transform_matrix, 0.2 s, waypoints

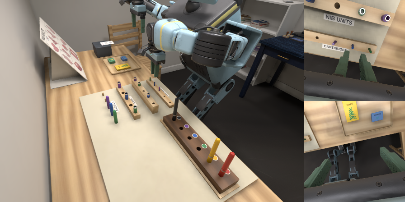R 340 -207 245, 0 0 -100, 0 -100 0, 110. L 383 80 102, 0 0 -100, -1 -100 0, 24. Base. Camera 759 741 534, -38 -68 -63, -88 47 2
right matrix: 1.000 -0.001 0.000 0.340 -0.001 -1.000 -0.001 -0.207 0.000 0.001 -1.000 0.245; gripper: 0.110
left matrix: 1.000 -0.011 0.002 0.383 -0.011 -1.000 -0.005 0.080 0.002 0.005 -1.000 0.102; gripper: 0.024
base: 0.000 0.000 0.000

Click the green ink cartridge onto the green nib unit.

right matrix: 1.000 -0.001 0.000 0.340 -0.001 -1.000 0.000 -0.207 0.000 0.000 -1.000 0.245
left matrix: 1.000 -0.012 0.005 0.383 -0.011 -1.000 -0.009 0.044 0.005 0.009 -1.000 0.094
